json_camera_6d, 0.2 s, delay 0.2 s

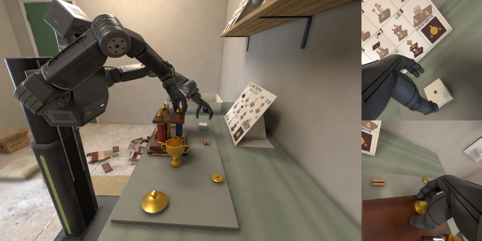R -7 -44 768, -1 93 37, 66 29 -70, 34, tips 11 16 104, 20 62 105, 4 62 105, -8 35 49, -18 34 45. L 140 -20 1006, -1 96 29, -97 -8 21, 63, tips 12 -1 105, 20 -77 105, 5 -77 106, -8 -34 56, -18 -33 50. Base. Camera 440, 0 -93 -37
{"right": {"position": [-0.007, -0.044, 0.768], "rotation": [0.755, -0.240, 0.610, 0.655, 0.286, -0.699], "gripper": 0.034, "thumb": [0.011, 0.016, 0.104], "index": [0.020, 0.062, 0.105], "middle": [0.004, 0.062, 0.105], "ring": [-0.008, 0.035, 0.049], "little": [-0.018, 0.034, 0.045]}, "left": {"position": [0.140, -0.020, 1.006], "rotation": [-0.226, 0.284, -0.932, -0.974, -0.080, 0.212], "gripper": 0.063, "thumb": [0.012, -0.001, 0.105], "index": [0.020, -0.077, 0.105], "middle": [0.005, -0.077, 0.106], "ring": [-0.008, -0.034, 0.056], "little": [-0.018, -0.033, 0.050]}, "base": [0.000, 0.000, 0.000]}

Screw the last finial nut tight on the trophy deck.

{"right": {"position": [-0.007, -0.043, 0.768], "rotation": [0.755, -0.241, 0.610, 0.656, 0.286, -0.699], "gripper": 0.034, "thumb": [0.012, 0.016, 0.104], "index": [0.020, 0.062, 0.106], "middle": [0.005, 0.063, 0.105], "ring": [-0.008, 0.034, 0.056], "little": [-0.018, 0.034, 0.048]}, "left": {"position": [0.140, -0.020, 1.006], "rotation": [-0.226, 0.284, -0.932, -0.974, -0.080, 0.212], "gripper": 0.063, "thumb": [0.013, -0.001, 0.105], "index": [0.020, -0.077, 0.105], "middle": [0.005, -0.077, 0.106], "ring": [-0.008, -0.034, 0.055], "little": [-0.017, -0.033, 0.050]}, "base": [0.000, 0.000, 0.000]}
